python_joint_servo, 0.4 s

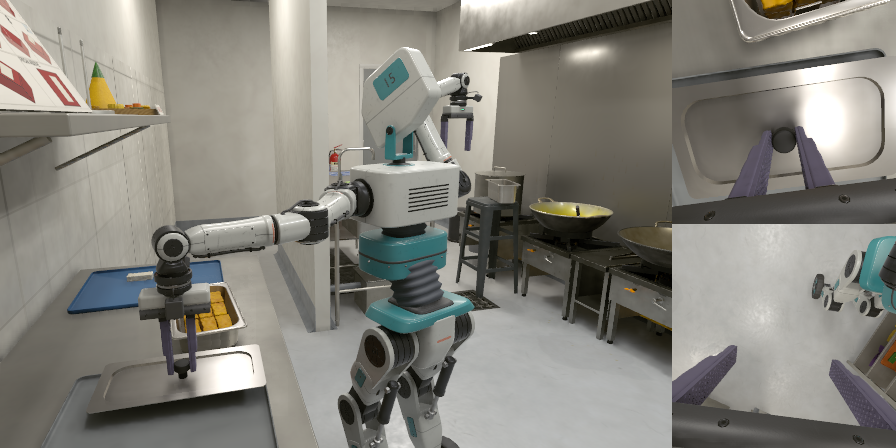R joints 153 -17 89 90 28 105 97, 233 -451 423, 0 0 -100, 0 100 0, 128. L joints 88 136 -90 52 -88 90 -103, -146 773 63, 1 0 -100, -33 -94 0, 31. Torso joints 352. Base. Camera -1007 977 555, 80 -55 -23, -56 -83 -1
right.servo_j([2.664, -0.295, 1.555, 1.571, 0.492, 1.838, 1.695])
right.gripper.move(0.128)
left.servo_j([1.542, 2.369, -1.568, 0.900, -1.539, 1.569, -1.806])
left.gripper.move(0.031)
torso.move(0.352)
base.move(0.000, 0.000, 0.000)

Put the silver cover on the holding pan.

right.servo_j([2.663, -0.296, 1.556, 1.576, 0.492, 1.834, 1.693])
left.servo_j([1.466, 2.432, -1.437, 1.100, -1.527, 1.663, -1.795])
left.gripper.move(0.021)
torso.move(0.353)
